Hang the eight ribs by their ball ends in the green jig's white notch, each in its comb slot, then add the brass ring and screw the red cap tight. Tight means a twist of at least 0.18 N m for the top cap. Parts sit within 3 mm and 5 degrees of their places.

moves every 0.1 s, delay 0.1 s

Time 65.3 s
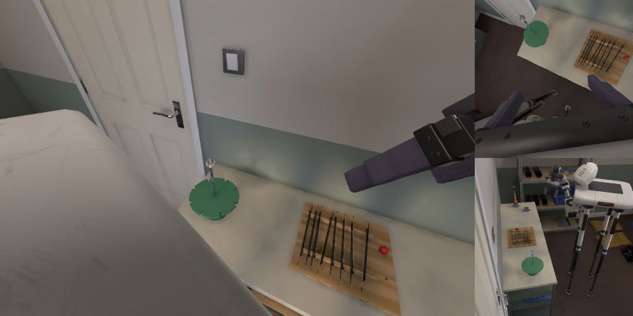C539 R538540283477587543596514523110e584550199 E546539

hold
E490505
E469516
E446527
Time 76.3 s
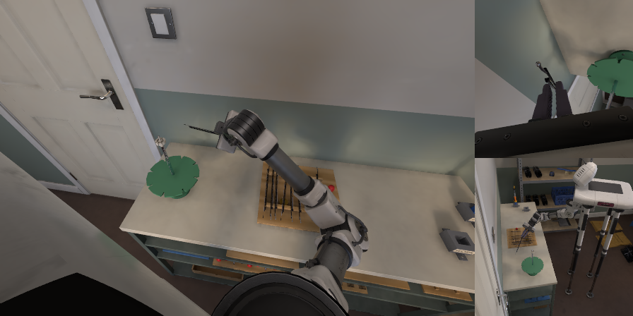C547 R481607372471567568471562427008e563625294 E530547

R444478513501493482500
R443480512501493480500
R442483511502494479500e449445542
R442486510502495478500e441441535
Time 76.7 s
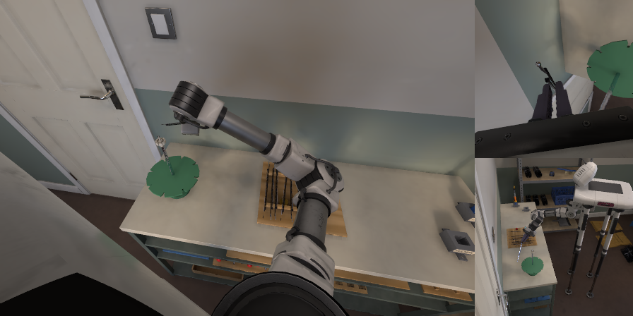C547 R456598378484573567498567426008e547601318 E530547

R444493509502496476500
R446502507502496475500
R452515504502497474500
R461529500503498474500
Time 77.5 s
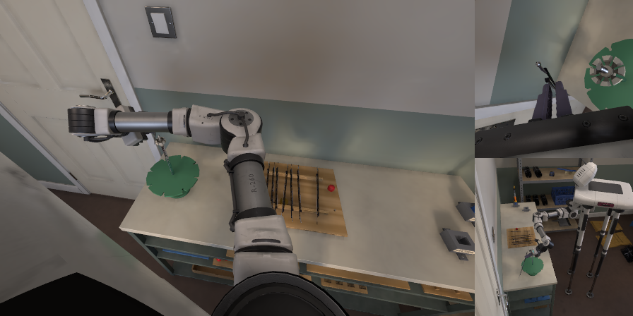C547 R423611380527565571546557431008e499573331 E530547

R500514499500500496500
hold
hold
hold
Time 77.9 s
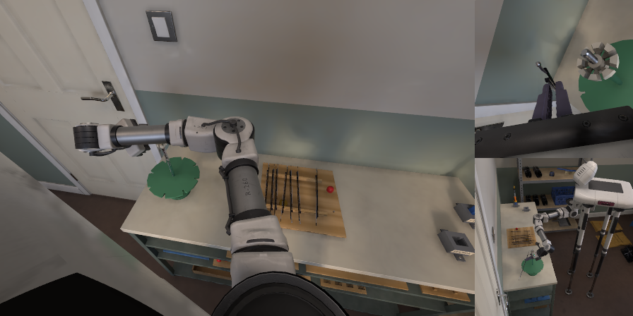C547 R422620380530563571549554431008e495579331 E530547

hold
R501505496
R502510492500499500500
R503513491
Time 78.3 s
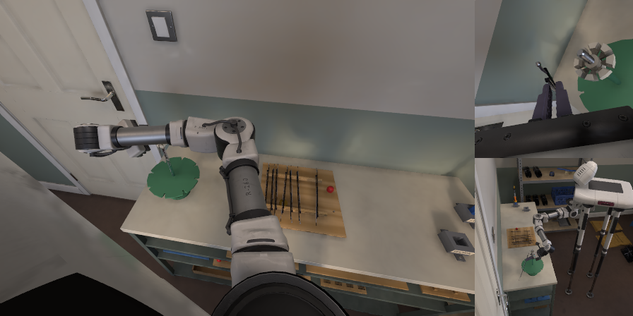C547 R423621379530563571549554431008e496579331 E530547

R502512492500499501500
R502510494
R502507496
R502503497
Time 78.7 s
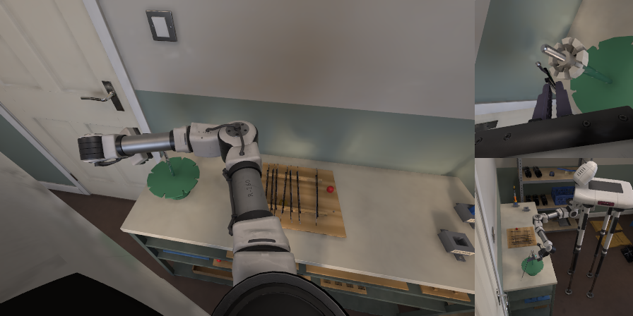C547 R424625376529563572549555432008e498582331 E530547

R503501496
R504501495499500499500
R504501495
R503502496497500498500
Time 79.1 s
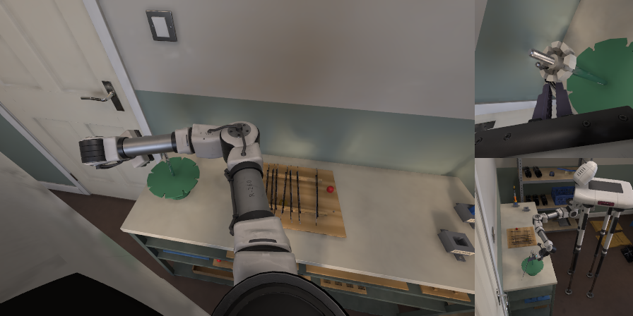C547 R425626374529564571550554432008e499582331 E530547

R502504496496500497500e498493500
R502506497495500496500e497490500
R502505497495500496500e496491500
R502505497495500497500
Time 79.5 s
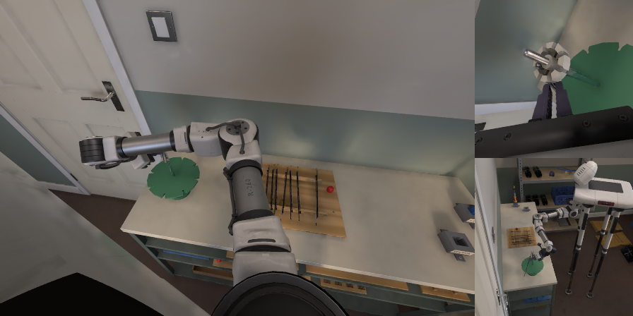C547 R426628372532566568552547429008e498580331 E530547

R502503498496500498500
R501502499
hold
hold
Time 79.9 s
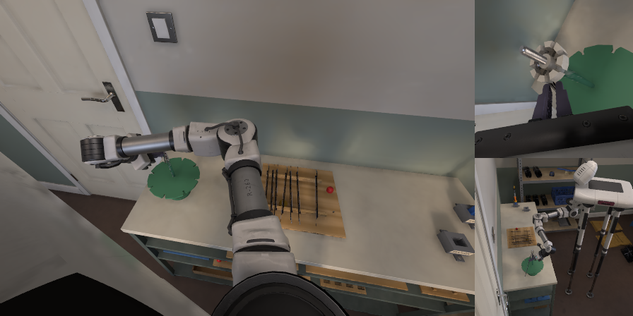C547 R426630372534569565553543427008e497580331 E530547

R500500500500500500510
R500500500500500500506
hold
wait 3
R499497497
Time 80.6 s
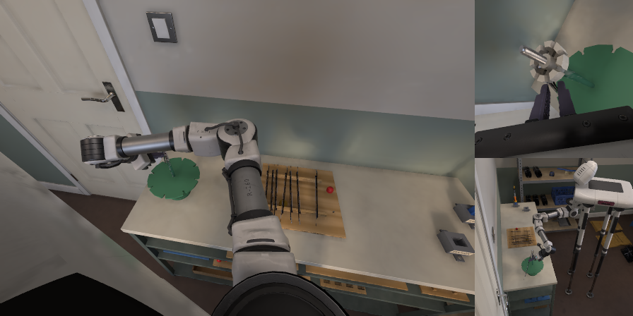C547 R426630371534569565553543427014e497580331 E530547

R496491491
R494489484500495501500
R494491478501486503500
R504500473499479505500
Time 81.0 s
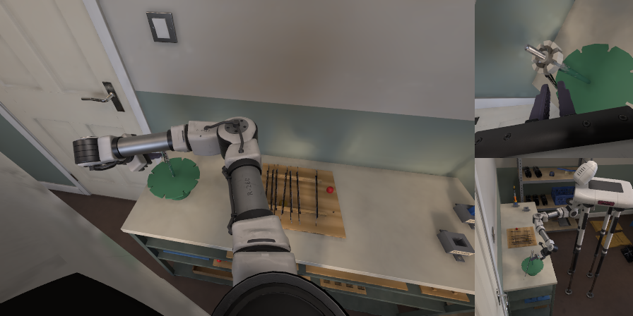C547 R425627367529569566557543430014e497579331 E530547

R519513469494476505500
R535523471489477504500
R549527480486479503500
R557528491484482502508
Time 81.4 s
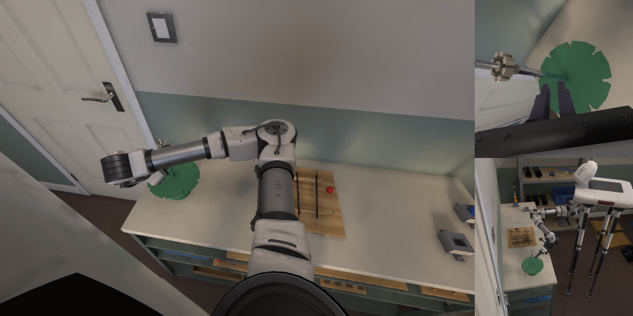C547 R435632355502576565574542448014e519580330 E530547

R560527500483485501500e582508468
R560525507484487500500e571504464
R561523512484489499500
R561521516484490499500
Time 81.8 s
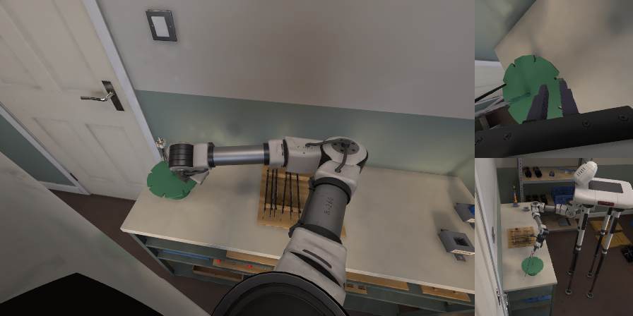C547 R460642356489589544584532457022e553583317 E530547

R560521519484490499500
R559520521485490499500
R559520522485491498500
R559520523484491497500
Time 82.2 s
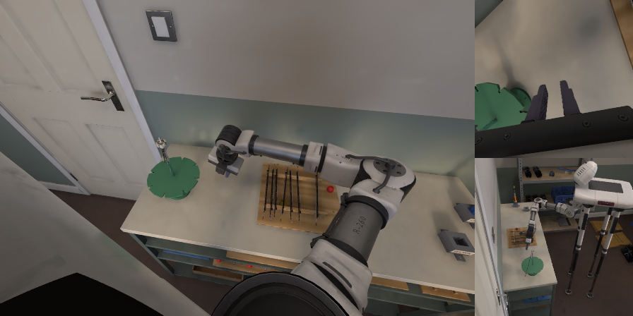C547 R485651364486597521590521463022e569584304 E530547

R558520524483491497500
R557520524483490497500
R557521524483490497500
R553521522483491497500
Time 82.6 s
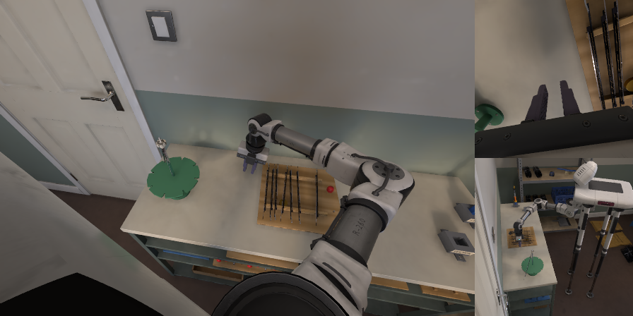C547 R510660374488599495595510472022e570586303 E530547

R546520518484492497500
R534516513487493497500
R522511508491495497500
R511507504495497498500
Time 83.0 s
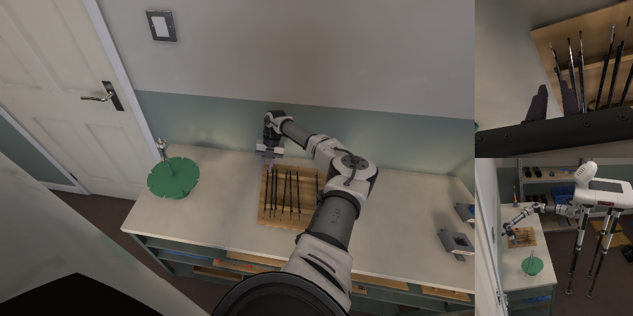C547 R527667381492596472598502481022e560590312 E530547

R505503501
R502500500500499499500
hold
hold
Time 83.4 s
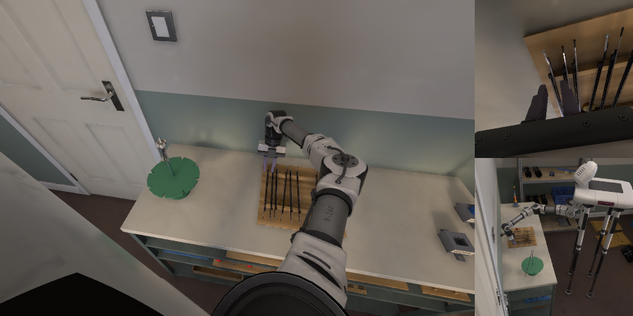C547 R529668382494595469599501483022e556592314 E530547

hold
R498501497
R496502494500501500500
R496503493
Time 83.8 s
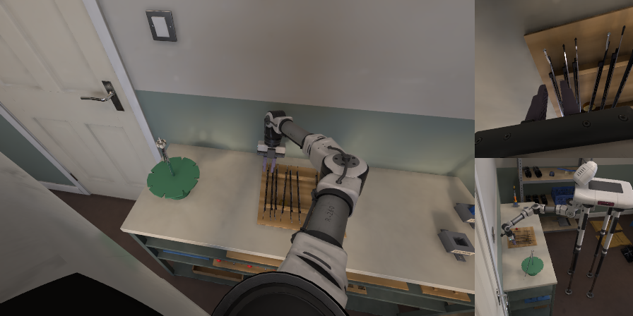C547 R529668381495595470599500484022e557591314 E530547

R496503493
R497503495
R498504498
R500505499
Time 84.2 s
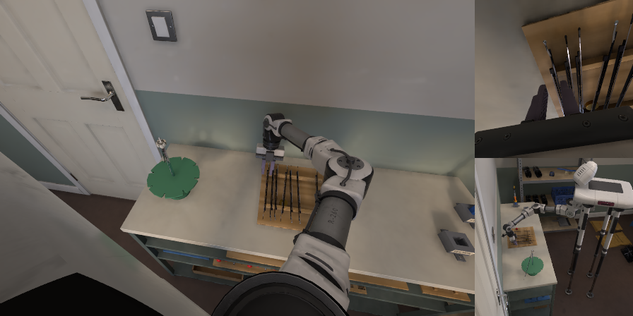C547 R527670379494595470598500483022e559592313 E530547

R500506498
R500506498
R499505499
R499503499
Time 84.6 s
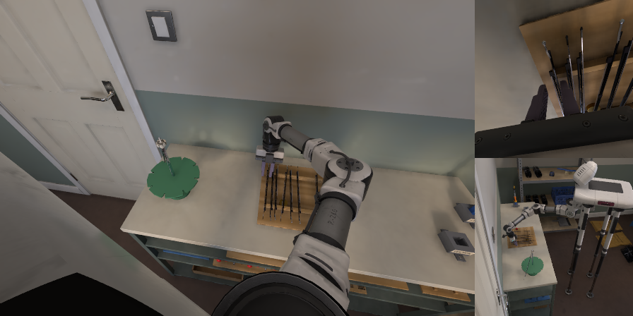C547 R527672378494595470598500483022e559593313 E530547

R500502499
hold
hold
R500500500500500500478
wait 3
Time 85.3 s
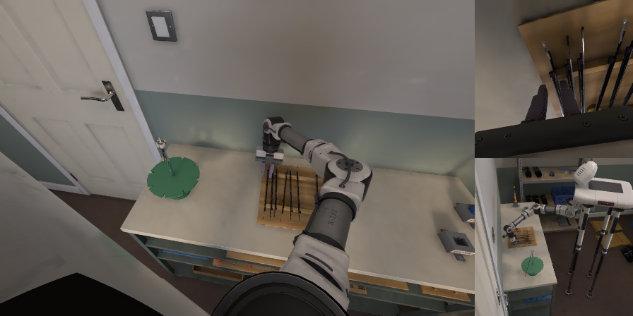C547 R527673378494595470598500483022e559593312 E530547

hold
hold
hold
hold
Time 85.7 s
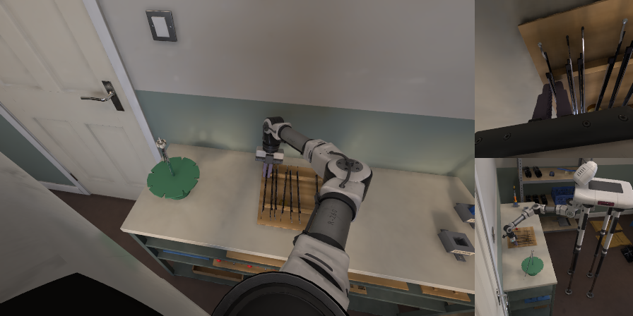C547 R527673378494595470598500483008e559593312 E530547

R500491500
R497482499501501500500
R486472492506504501500e519489487
R473466484511506502500e529484478
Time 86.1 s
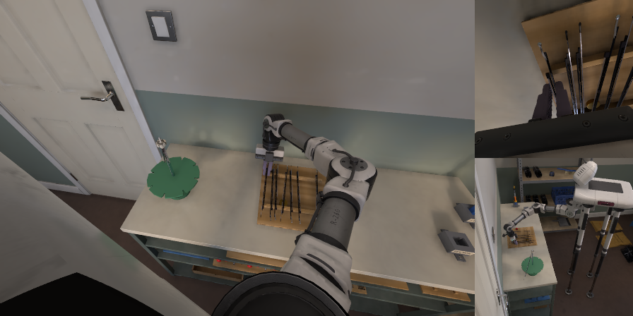C547 R526668377494596471598501481008e560591312 E530547

R462465477513506503500e529482476
R454467474513506503500e522484480
R449469473513506503500
R448470474514506503500
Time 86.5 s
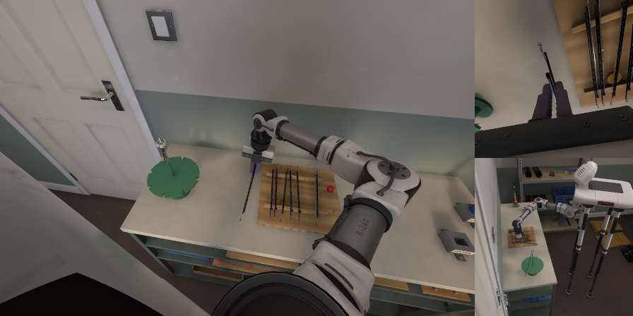C547 R510653367489599491596508474008e571584303 E530547

R447472475515506503500
R446473476515506503500
R445475477515506503500
R444476479516505503500e485488515
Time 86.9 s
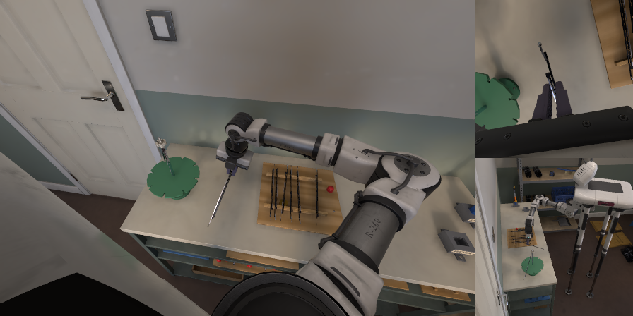C547 R490643358486598511593516468008e573577300 E530547

R443477481518505502500e475488523
R442477483519506502500e467489529
R441478485520506502500
R440479488521506502500
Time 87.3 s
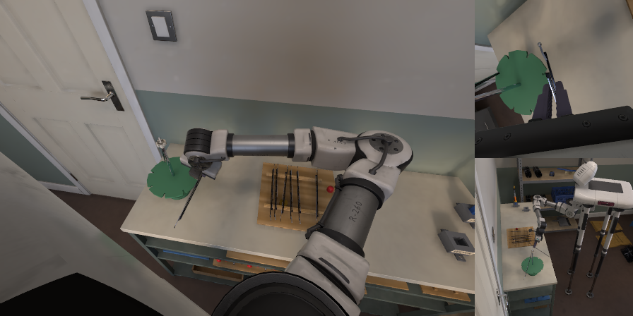C547 R463632349486590541590529467008e563572310 E530547

R440481492522507501500
R439482496524507501500
R441484502526507501500
R445486509526507501500
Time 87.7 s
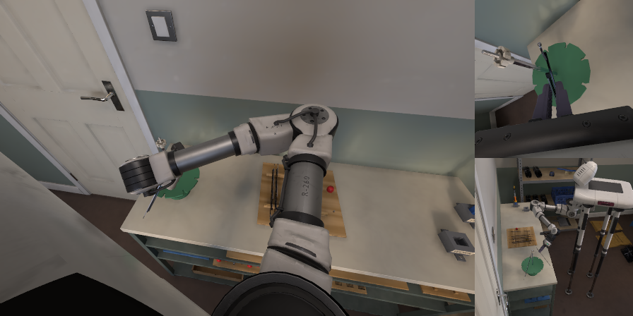C547 R437624346490571570586541471008e535567325 E530547

R452490519526506501500e427497509
R461493528526506501500e439499503
R476496536522505500500e460502500
R489500539517504500500e478503499
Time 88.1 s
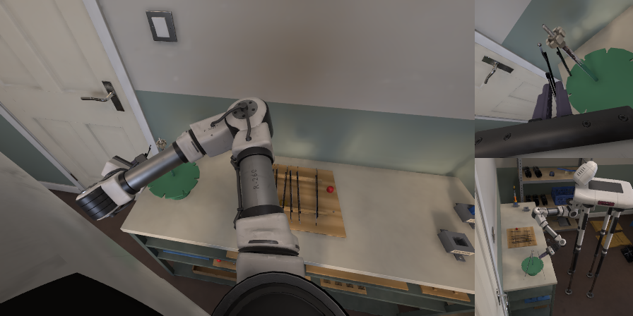C547 R418620354497540592583552480008e503567330 E530547

R499502533511503500500
R503502521506501499500
R504502510
R502501504500500500500
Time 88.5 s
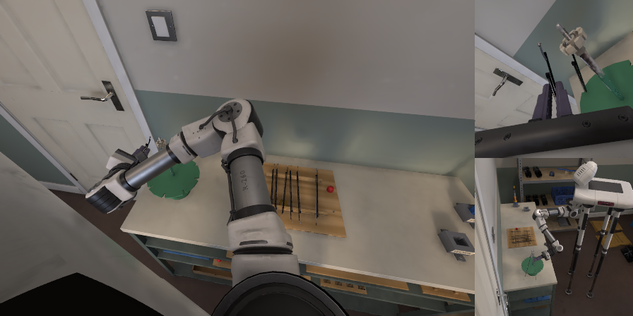C547 R417620366500526596583554485008e497567330 E530547

R501500501
hold
R501501500
R503506500500501500500
R505511500499502501500
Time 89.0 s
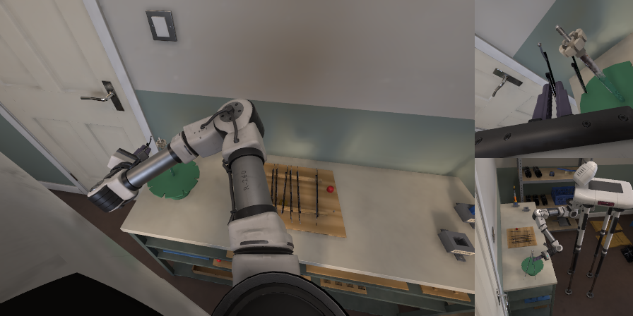C547 R417620366500527596582555485008e498568330 E530547

R504511500
R503508500
R504504499
R505502499
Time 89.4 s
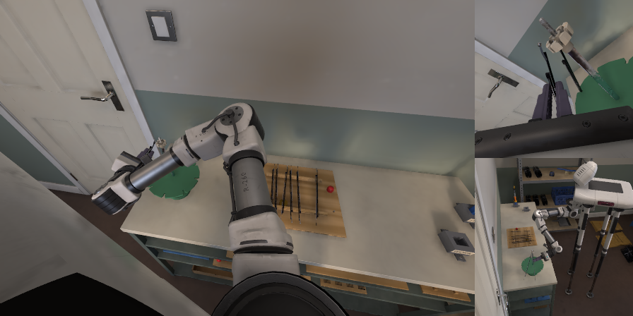C547 R419624366501527596582555483008e498570330 E530547

R506501499500500499500
R506501499
R505502499499500497500
R504503499499500495500
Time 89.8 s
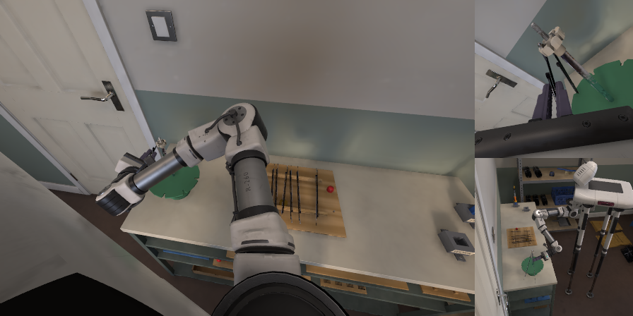C547 R421625366502528596582554483008e500570330 E530547

R504505499499500494500
R504506499499500493500
R503505499499501494500
R502503500499501496500
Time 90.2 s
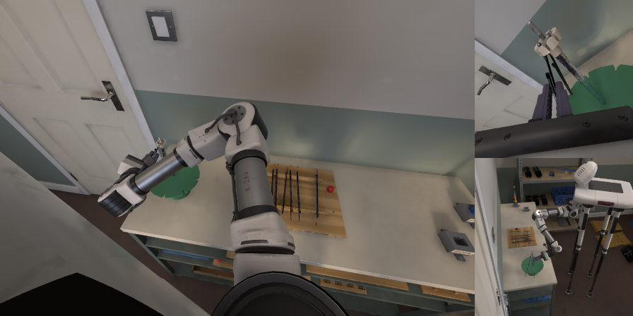C547 R423627366504529596587547483008e500570330 E530547

R501502500
hold
hold
R500500500500500500510
R500500500500500500506
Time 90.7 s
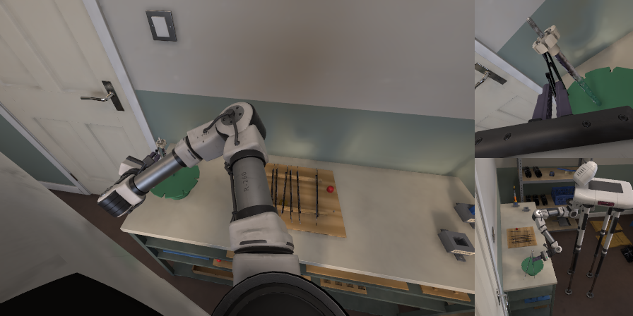C547 R423628366506529595588543481008e499570330 E530547

hold
hold
R500499495e499496500
R500496488e496495499
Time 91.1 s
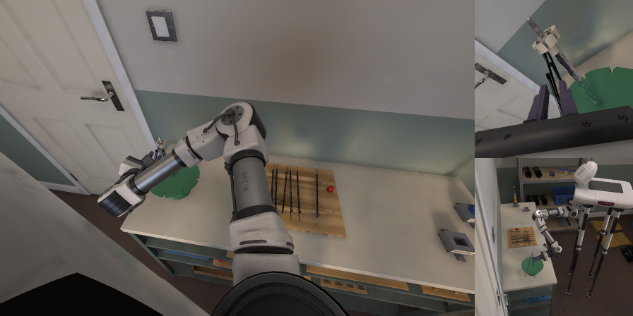C547 R424628365506529595588543481014e499570330 E530547

R499495482499496497500
R499495481496490490500
R502496483494486485500
R506498485493483483500
